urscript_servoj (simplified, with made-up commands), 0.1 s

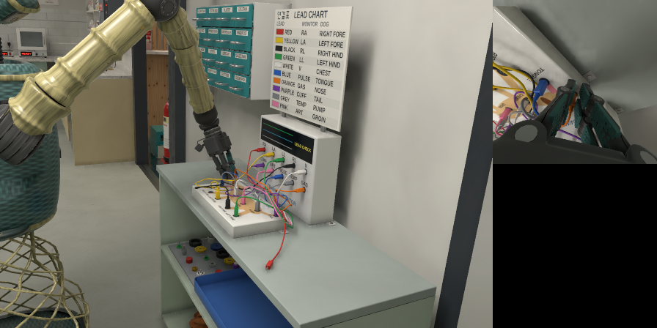R joints 137 8 26 110 107 48 -49, 744 -136 830, 27 -34 -90, 85 53 5, 11. Torso joints 494. Base. Camera 55 -1498 1328, 47 84 -29, 88 -48 4
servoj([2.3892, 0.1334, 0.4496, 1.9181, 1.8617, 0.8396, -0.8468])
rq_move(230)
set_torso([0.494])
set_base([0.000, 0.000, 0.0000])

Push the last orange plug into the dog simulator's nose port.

servoj([2.3847, 0.1372, 0.4512, 1.9163, 1.8660, 0.8401, -0.8531])
rq_move(255)
set_base([0.000, 0.000, 0.0001])
